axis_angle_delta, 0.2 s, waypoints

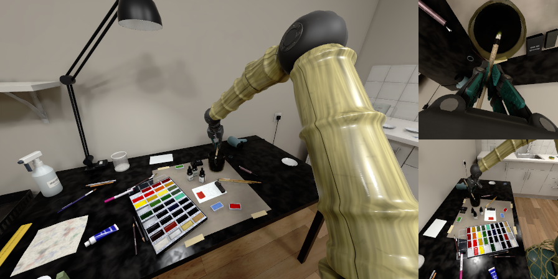R 907 -342 152, 37 -28 -88, 59 81 -1, 10. Base. Camera 140 -28 561, 86 -29 -42, -32 -95 0

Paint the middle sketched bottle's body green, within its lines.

position: -0.3 -0.5 0.3; rotation: 0.58 -0.80 0.13 0.4; gripper: 0.0
base: 0.0 0.0 0.0
